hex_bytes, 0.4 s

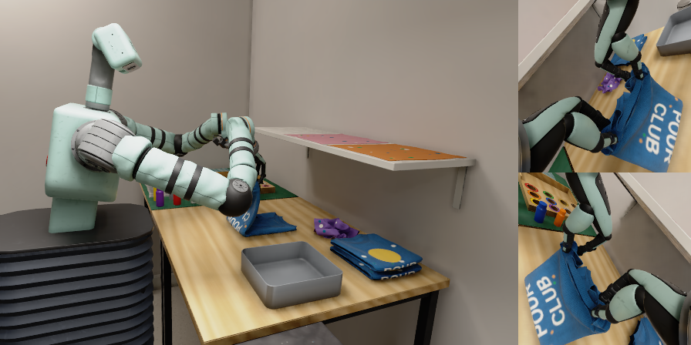R -2 281 1113, -3 100 -4, 68 5 73, 1, tips 13 29 106, 18 41 105, 3 43 106. L -48 282 1209, -5 100 0, -100 -5 -2, 1, tips 13 -30 105, 18 -44 106, 6 -43 105. Base. Camera 1242, 1 22 98, 100 -4 0

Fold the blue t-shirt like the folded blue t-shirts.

7E482F8288127FE801FFF8008008008008008008008008007F47CE826800800800FFF800800800800800800800800800800800800
